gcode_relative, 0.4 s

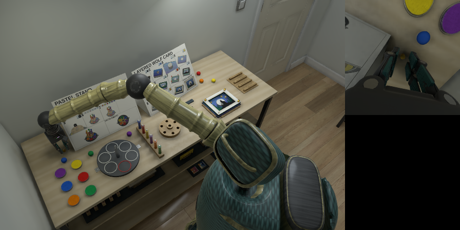R 968 -176 40, -1 0 -100, 55 84 0, 27. Base. Camera 194 470 1257, 16 -63 -76, -97 -24 0

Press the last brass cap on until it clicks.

G91 G1 X2.5 Y-0.8 Z-17.4 A0.0 B0.0 C0.0 S22.3
